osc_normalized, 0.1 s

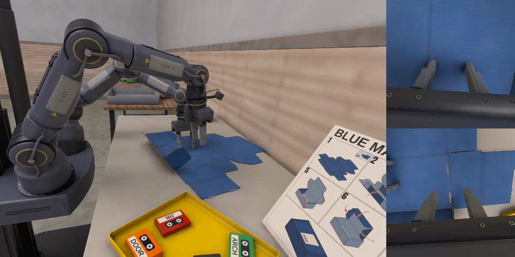R 560 -213 121, 14 3 -99, 18 -98 0, 47. L 568 -50 17, 5 -27 -96, -98 -18 0, 50. Base. Camera 303 -879 397, 31 89 -32, 95 -31 6

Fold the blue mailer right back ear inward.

[0.114, -0.028, -0.089, 0.010, 0.039, -0.001, 0.15, 0.000, 0.000, 0.000, 0.000, 0.000, 0.000, 0.09, 0.000, 0.000, 0.000]
